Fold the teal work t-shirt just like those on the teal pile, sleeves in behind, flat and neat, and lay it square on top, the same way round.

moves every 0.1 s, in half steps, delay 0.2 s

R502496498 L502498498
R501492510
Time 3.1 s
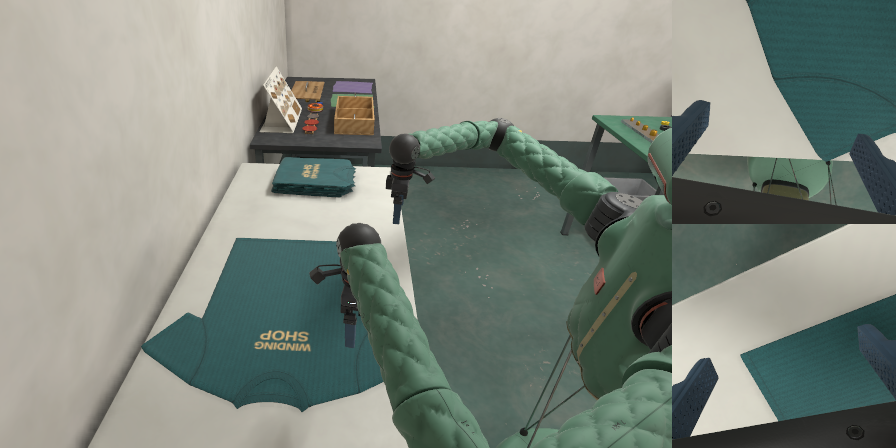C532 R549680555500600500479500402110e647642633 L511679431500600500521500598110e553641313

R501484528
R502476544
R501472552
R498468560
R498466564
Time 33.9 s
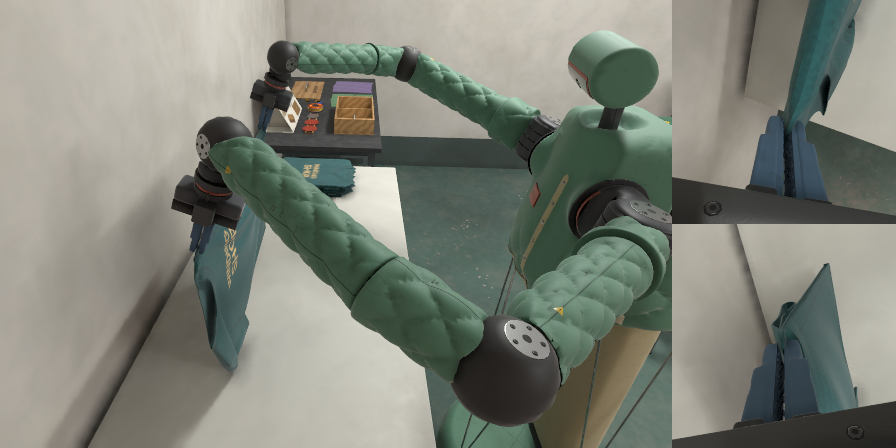C532 R445619571466594502594535495004e564585649 L439619416465594502594535496004e552597333

R577580497e525536529 L579580497
R574578499 L575578497500500500500
R574576499500500502500 L573574497500500502500
R574576499499500506500 L575576497499500506500
R570572499499500508500 L572574499499500508500
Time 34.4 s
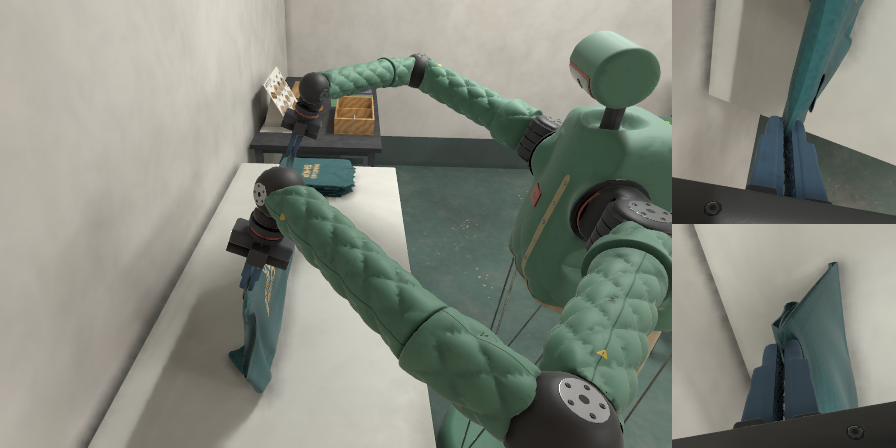C532 R464638570465594502594535495004e574594659 L457638415465594502594535496004e564606321

R570574499501500508500e526532521 L570574499501500508500e538528475
R570576499501500508500e528528521 L568576498501500506500e540526478
R566572498501500506500 L565572496501500508500e536528477
R564574498499500506500 L565574496499500508500
R564574498499500508500 L566574498499500508500
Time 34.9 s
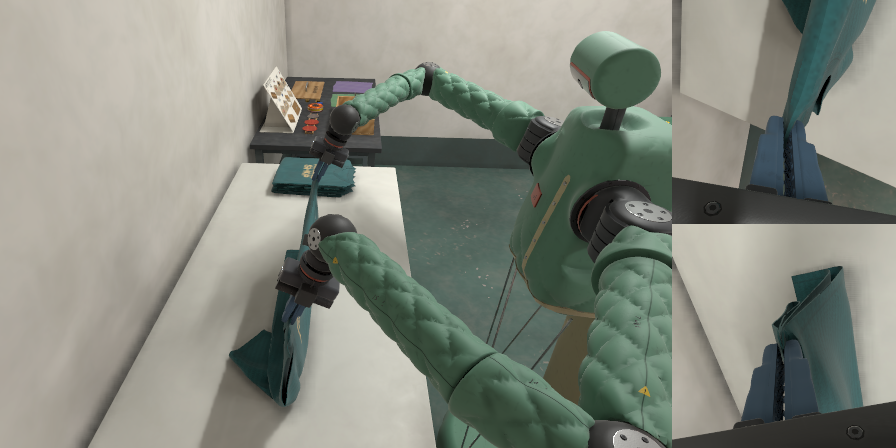C532 R485660569459591503591541495004e585603667 L478660414459591502591541496004e577614312

R564574498499500508500 L564572500499500506500
R562570500501500508500 L562568498501500508500
R560568500501500508500 L560568498501500508500
R560568500501500508500 L561570496499500508500
R560566498501500508500 L560568498499500508500e525518490
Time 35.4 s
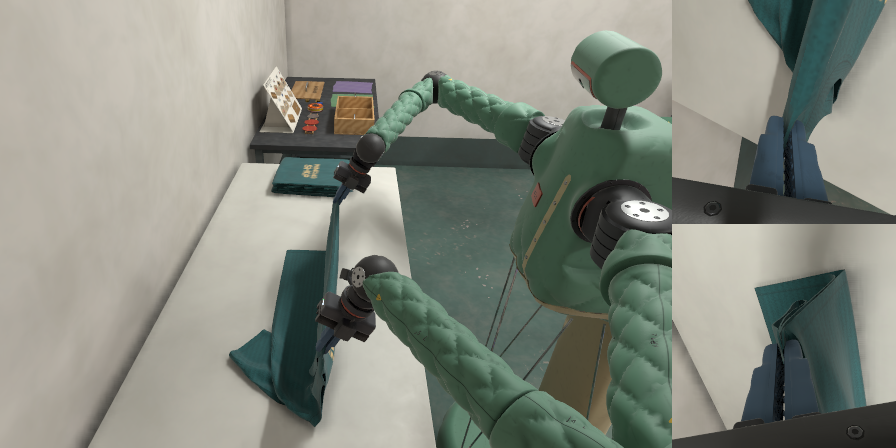C532 R499679568453588502588547495004e594612673 L493678413453588502588547496004e589621306

R557564497499500508500 L558564499501500508500
R556564499499500508500e516530505 L556562499501500508500
R554562499501498508500e512524505 L553560497499500508500
R552560499501500508500 L550558499499500508500
R548556499499500508500 L546556498501500508500
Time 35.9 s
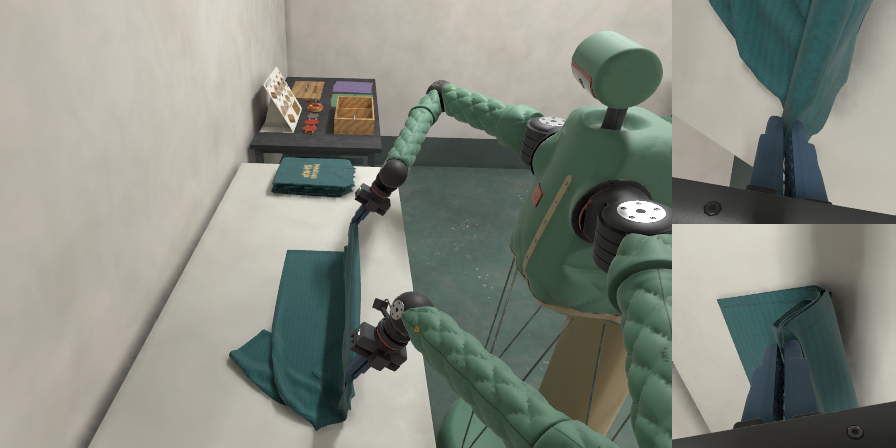C532 R515697568447585503585553496004e600622675 L508697413447585503584553496004e598627302

R544554500499500508500 L544554498501500508500
R540550500501500508500 L542550498499500508500
R526530498 L526530500
hold
L502498500
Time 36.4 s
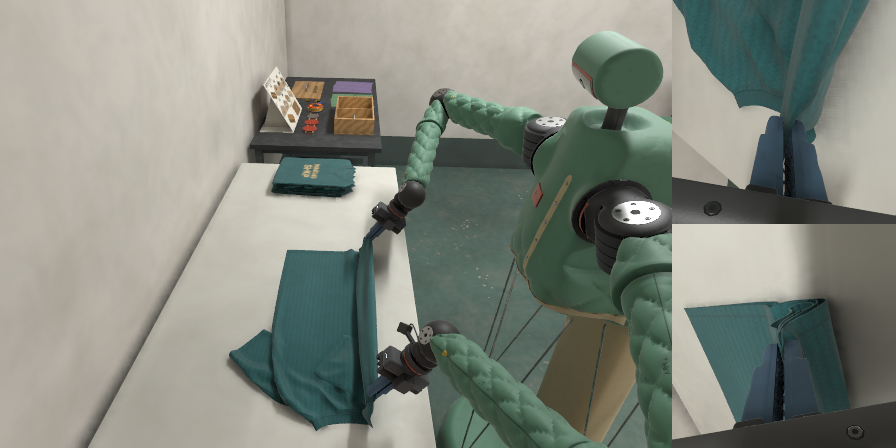C532 R527713567441581503581559496004e604630677 L521713412441580503580559497004e604632301

hold
hold
hold
R502498502 L500498500
R500500502
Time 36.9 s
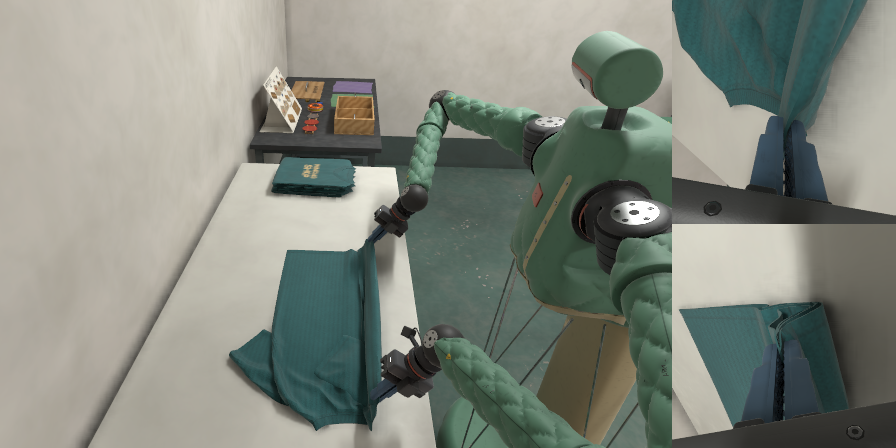C532 R529715567440580503580560496004e604630676 L523716412440580503580560496004e604632301

L500498500
hold
hold
hold
hold
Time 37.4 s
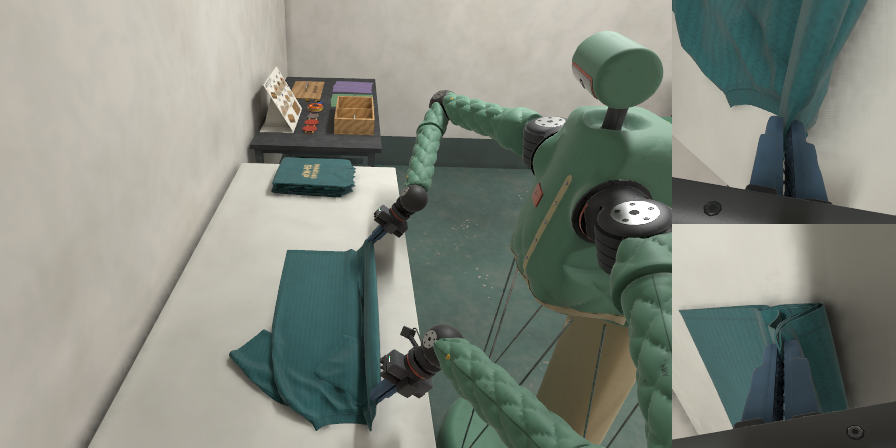C532 R529716567440580503580560496004e604630676 L523716412440580503580560496004e604633301

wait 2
Re494494497 Le490494503
L502498500
R502500500e488486495 Le487486505
Re486484495 Le485484505
Re487478493 L500498500e485478507
Re486482495 Le483482506
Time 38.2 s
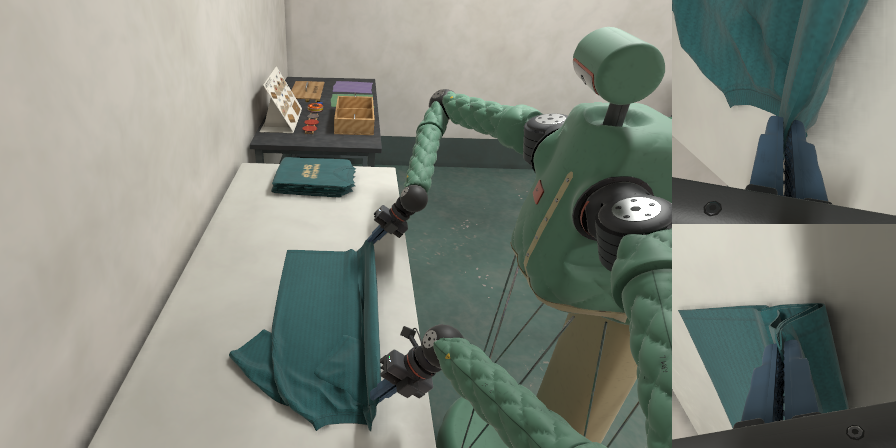C532 R529716567440580503580560496004e604629676 L523716412440580503580560496004e603631301

Re487478493 Le485478509
Re485478493 Le485478509
Re485474491 Le483474508
Re483476490 Le483474508
Re485476491 Le483478508
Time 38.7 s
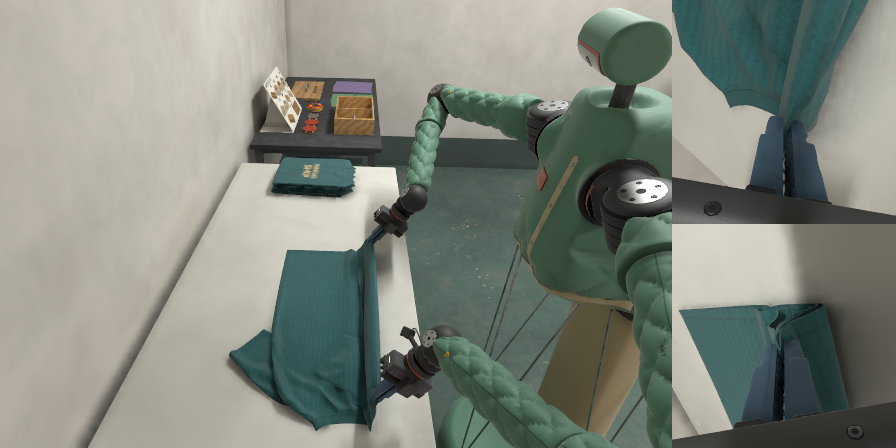C532 R529716567440580503580560496004e601623675 L522716412440580503580560496004e601625303

Re485478491 Le483480506
Re485478491 L502496500e483478508
Re487482493 L502496498500500500500e485480507
R502494502e489482493 Le487482507
Re491486493 Le487488507
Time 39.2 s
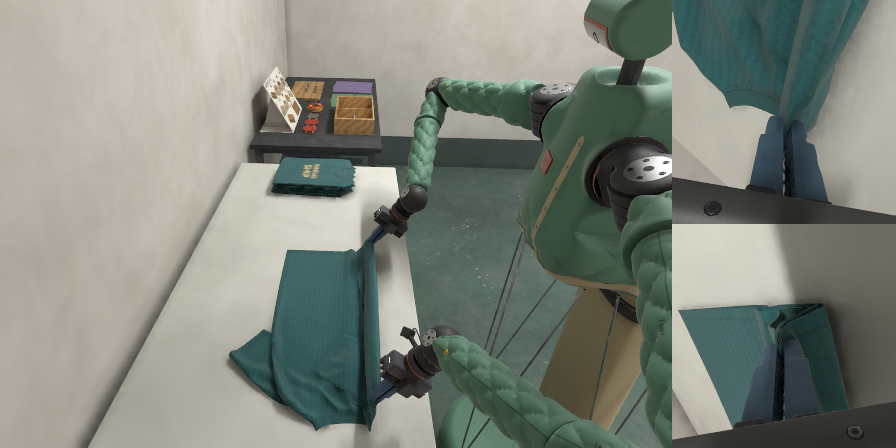C532 R529716567440580503580560496004e598617672 L523716412440580503580560496004e598618305

hold
Re490494495 L502496500e489494505
hold
hold
hold
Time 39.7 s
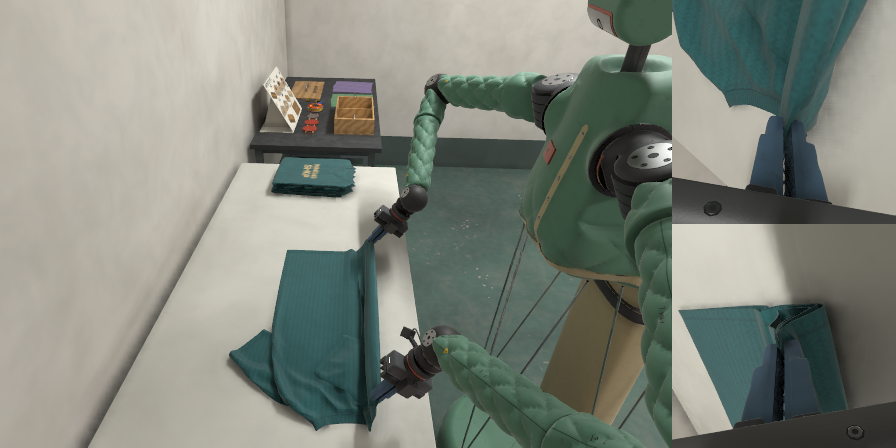C532 R529716567440580503580560496004e597614671 L523716412440580503580560496004e596614306

hold
hold
hold
hold
R522506500500500502500 L528506501500500502500
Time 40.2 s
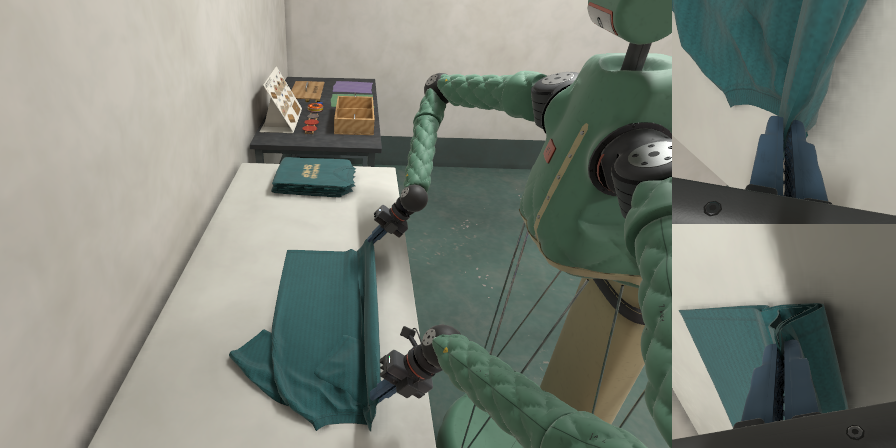C532 R529716567440580503580560496004e597613671 L523716412440580503580560496004e596614306

R542516498500500504500 L554516499499500506500
R554522499499500508500 L560522498501500508500
R555524497499500510500 L555524497501500508500
R548528499501500508500e506524497 L548526499499500508500
R544530500501500506500e503522494 L544530498499500506500
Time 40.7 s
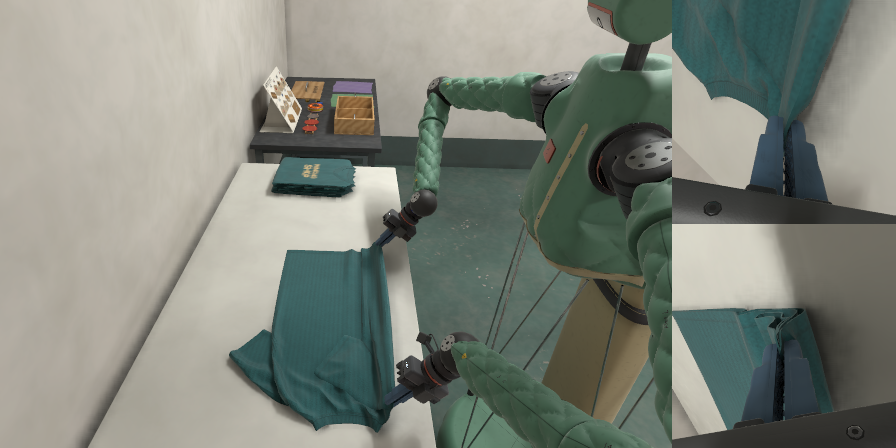C532 R538720567437578503578563496004e600617672 L532720411437578503578563497004e600616305

R536528499 L538530500500500504500
R530526499500500504500 L530524499500500504500
R520514500 L518512500
L508504501
hold
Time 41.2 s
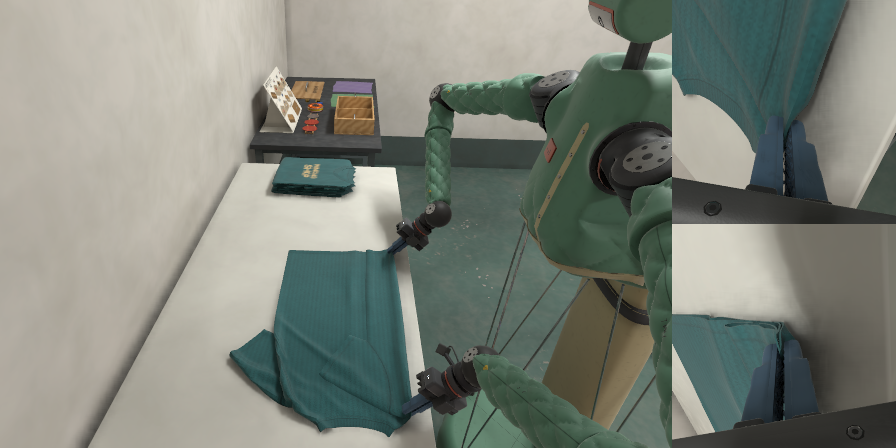C532 R547727566433575503574567497004e603623671 L542727411433575503575567496004e603620305

hold
L502496500
hold
R502498500500500500515 L502496500500500502515
hold
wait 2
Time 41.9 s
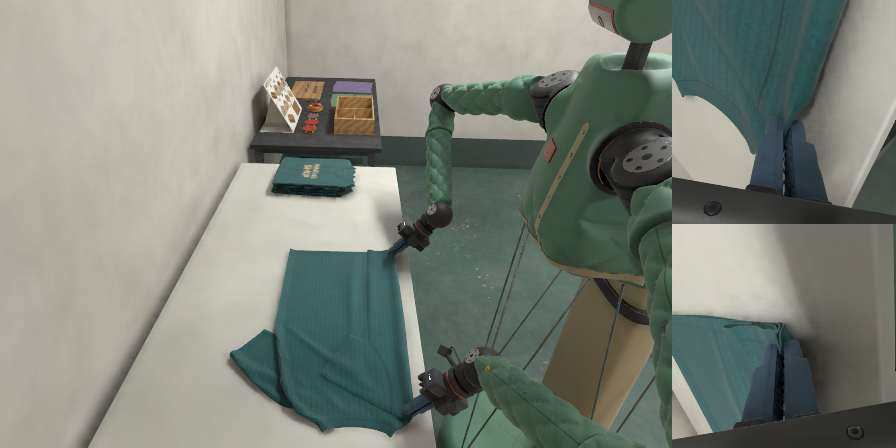C532 R547727566433574503574567496004e603623671 L542727411433574503574567496004e603621305

hold
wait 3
R530498501 L529498495
R558496503 L553496489
R559496510e525496512 L557494487500500498500
R543490516500500496500 L544488486500500496500
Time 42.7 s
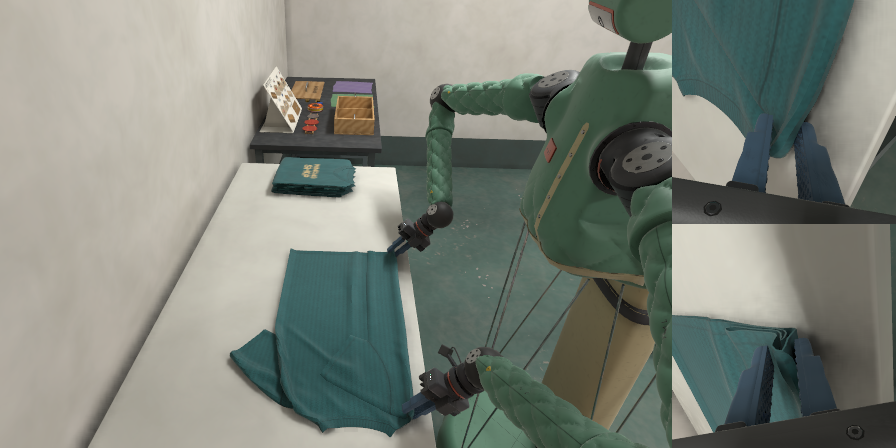C532 R549727566433575503574567497019e604623672 L544728410433574503574567496019e605621304

R526470525499500488500 L526468480501500488500
R511448531500500482500 L511448473500500482500
R504438524500500480500 L503436470498500480500
R501440514498500480500 L501438470498500480500
R491444509498500480500 L492442473500500480500
